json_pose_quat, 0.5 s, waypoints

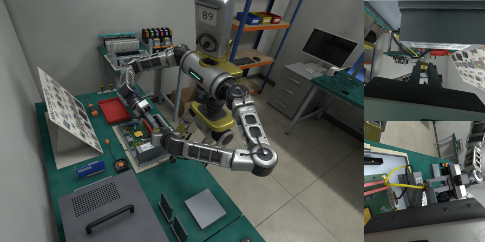R 349 69 143, -31 82 -49, -2 51 86, 11. L 354 103 136, -10 -87 -49, 98 -18 12, 17. Base. Camera 677 675 777, -47 -60 -64, -84 52 13
{"right": {"position": [0.349, 0.069, 0.143], "rotation": [0.131, 0.084, -0.858, -0.489], "gripper": 0.011}, "left": {"position": [0.354, 0.103, 0.136], "rotation": [0.364, 0.681, 0.528, -0.353], "gripper": 0.017}, "base": [0.000, 0.000, 0.000]}

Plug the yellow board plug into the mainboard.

{"right": {"rotation": [0.131, 0.081, -0.860, -0.486], "gripper": 0.000}, "left": {"gripper": 0.031}}
